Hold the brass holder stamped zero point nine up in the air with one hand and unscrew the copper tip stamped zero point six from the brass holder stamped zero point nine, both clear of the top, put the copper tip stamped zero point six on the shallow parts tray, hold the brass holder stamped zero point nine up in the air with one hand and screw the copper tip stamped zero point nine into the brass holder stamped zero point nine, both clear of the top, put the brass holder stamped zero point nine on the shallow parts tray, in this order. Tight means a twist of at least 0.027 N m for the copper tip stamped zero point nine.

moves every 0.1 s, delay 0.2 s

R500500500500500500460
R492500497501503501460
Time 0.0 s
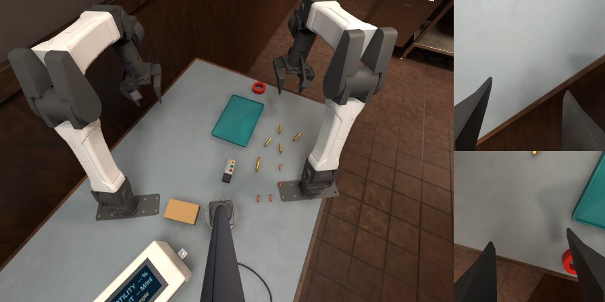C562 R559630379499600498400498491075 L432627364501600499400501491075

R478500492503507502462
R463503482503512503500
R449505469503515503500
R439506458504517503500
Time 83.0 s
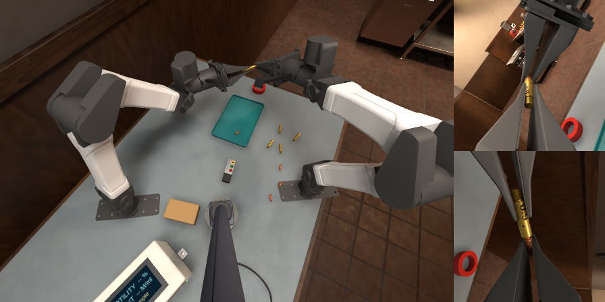C562 R522600382448531579489405530006 L519598375588499547520591463008

R501512495484500490500 L498489500575501541500
R501509495482499489500 L497484503584500546500
R501510493479499488500 L497482504589499548500
R502513491476499486500 L496482506592498550500
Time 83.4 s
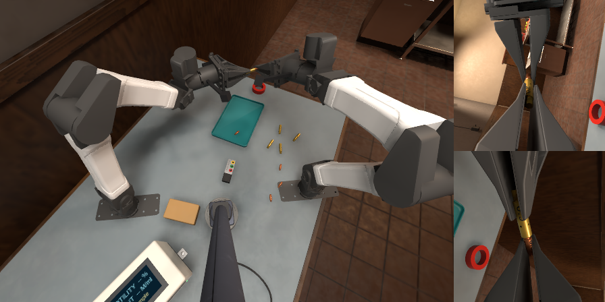C562 R523602381449542575484410540006 L519600375588502547492599511008

R504516489473499485500 L495483507593497551500
R506518487470499484500 L494489506593498552500
R506516486469499483500 L493491505592499553500
R507514485469499483500 L493484505593498551500
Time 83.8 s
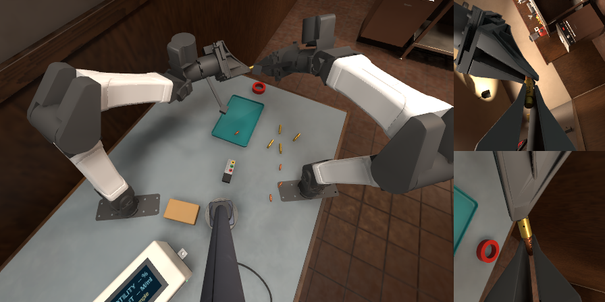C562 R522601381453559566475420554006 L519599376587503549457555572008

R507513484470498483500 L493475504595497549500
R506513484470498484500 L494471501595497548500
R506512484471498484500 L495470499596497548500
R505510487473499485500 L498476499596498548500
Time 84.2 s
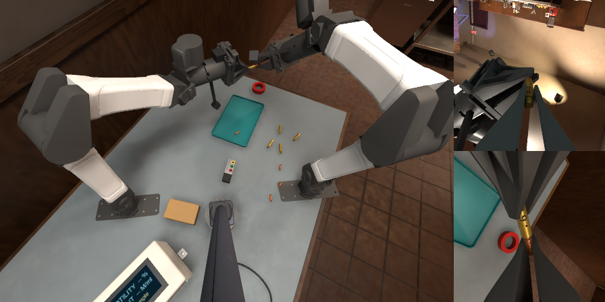C562 R523602381461577550465437569006 L518599376586504551452471583008

R504507488476499486500 L501483498595499549500
R503506490479499488500 L503485495595500549500
R504504493482499489500 L506488494592501548500
R503504498486499491500 L506496495580502543500
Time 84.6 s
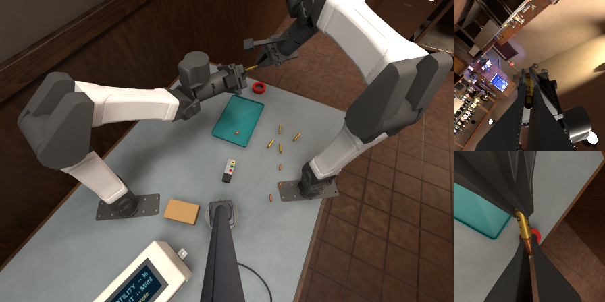C562 R523602380469589533458457580006 L517598376585502553481408534008

R501502501490499493524 L505504497563503535500
R500501502 L504505496544503525500
hold
R500501498 L502501497
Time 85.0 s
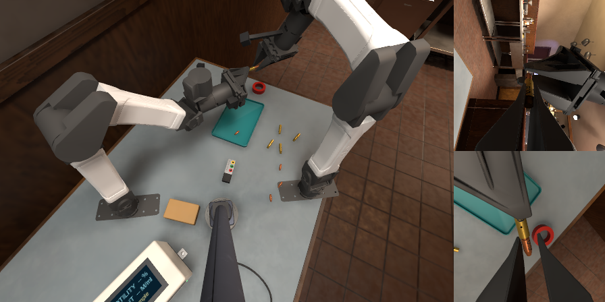C562 R523602381475594523456468584030 L518600377585500552516404475008

R499500499499499499514 L500500498507502502500
R498496504505499502500 L498497499486500490500
R496491508511499506500 L497495499463499478500
R495488511516501509500 L498495497442499466500
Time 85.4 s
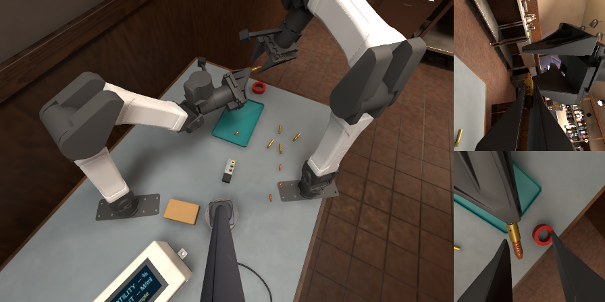C562 R523602380475594522456469584044 L519599376586499551520409465008

R495486512519502512500 L499493494427499458500
R493481511522502514500 L500484492420499453500
R493479513525502515500 L502480490416500449500
R493480514527502516500 L503481489413501448500
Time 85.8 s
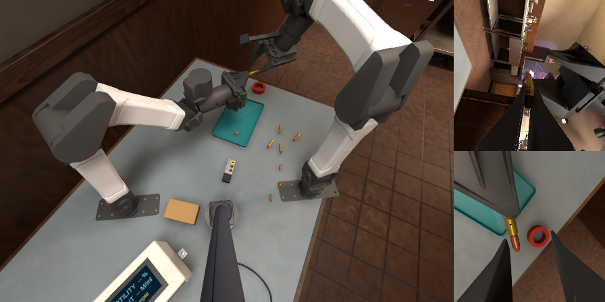C562 R523602381471590531458459581044 L518601376586503552494401515008

R494482514528502517500 L504486488411503448500
R494481513529502517500 L505497491408502450500
R495480513530502518500 L506504493407502451500
R495478512531502518500 L507496493409504450500
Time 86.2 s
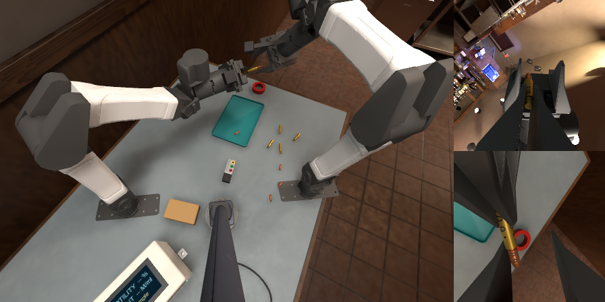C562 R522601382462579548465440571044 L519598375587502550459446573008

R495477510531501518500 L509488495411505448500
R496478509530501518500 L508487497411505448500
R497478507529501517500 L505487498411505448500
R498479506528501516500 L503490497411504448500
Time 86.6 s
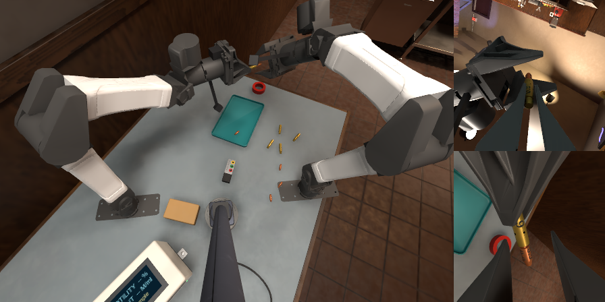C562 R522601382455561565474422556044 L519597375588501548454529584008

R498481504526501515485 L500493498410503448500
R499482503523500514500 L499494499410503447500
R500485502520500512500 L497498500412503449500
R501489501516500510500 L499508500422502456500
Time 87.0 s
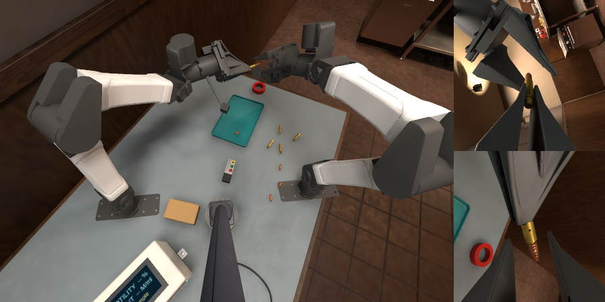C562 R522601382450543575483410540029 L519596375588499547482592536008

R501494498 L501513500435501466500
R500495497508500506500 L501510501455500476500
L501505501472499484500
L500501501
